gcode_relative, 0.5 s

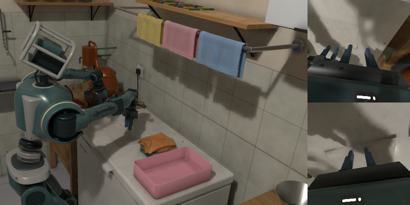R 526 108 43, -7 0 -100, 3 -100 0, 32. L 422 233 134, 22 -3 -97, 3 100 -2, 39. Base. Camera -287 -1385 927, 51 77 -39, 85 -52 8

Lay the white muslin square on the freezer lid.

T2 G91 G1 X-16.0 Y4.7 Z-2.5 A1.5 B4.1 C1.7 S38.5
